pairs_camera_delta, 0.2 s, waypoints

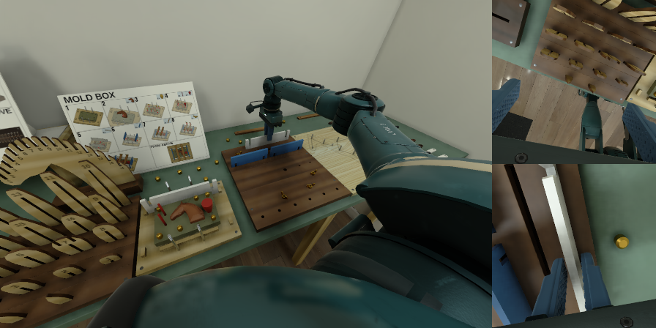R 97 -122 721, 0 73 68, -37 -63 68, 17. L -490 40 168, 0 73 68, 85 -36 38, 110. Base. Head -31 43. Camera 442, 0 -73 -68

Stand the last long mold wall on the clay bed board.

R: position x=+0 y=+0 z=+0 rotation rx=+0.1 ry=+0.0 rz=+0.0 grip=-17 | base forward=+0 left=+0 turn_left=+0.0 | head pan=+0.1 tilt=+0.0
